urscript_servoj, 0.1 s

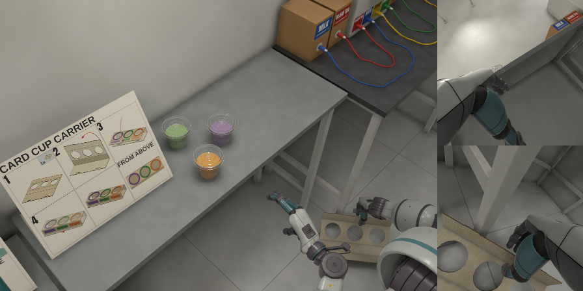R joints 38 24 -21 63 -9 -42 74, 581 -419 109, -7 7 -100, 72 -68 -10, 38, tips 22 29 153, 30 87 154, 6 87 154. L joints 25 43 -35 139 -61 -55 80, 578 169 693, 82 4 -57, -57 0 -82, 119, tips 22 14 152, 30 -130 153, 6 -131 154. Torso joints 240. Base. Camera 47 805 1982, 53 -38 -76, -58 -82 0
servoj([0.6711, 0.4265, -0.3632, 1.1014, -0.1549, -0.7337, 1.2985]) # right
rq_move(174) # right
set_thumb([0.022, 0.029, 0.153]) # right
set_index([0.030, 0.087, 0.154]) # right
set_middle([0.006, 0.087, 0.154]) # right
servoj([0.4309, 0.7592, -0.6046, 2.4232, -1.0723, -0.9569, 1.3877]) # left
rq_move(0) # left
set_thumb([0.022, 0.014, 0.152]) # left
set_index([0.030, -0.130, 0.153]) # left
set_middle([0.006, -0.131, 0.154]) # left
set_torso([0.240])
set_base([0.000, 0.000, 0.0000])

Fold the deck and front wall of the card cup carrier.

servoj([0.6741, 0.4182, -0.3615, 1.0837, -0.1711, -0.7211, 1.3074]) # right
rq_move(175) # right
servoj([0.4305, 0.7594, -0.6046, 2.4226, -1.0736, -0.9560, 1.3894]) # left
set_index([0.030, -0.130, 0.154]) # left
set_middle([0.006, -0.131, 0.155]) # left
set_base([0.000, 0.000, 0.0001])
